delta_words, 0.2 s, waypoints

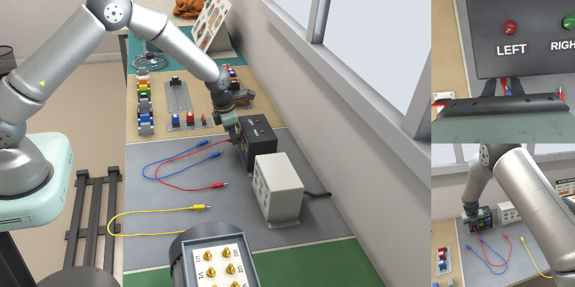R 62 695 966, 25 97 5, 19 0 -98, 30. Base. Camera 753, 0 60 80, 100 0 0

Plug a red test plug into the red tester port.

R right 0 tipright 1 open 3 B500499500
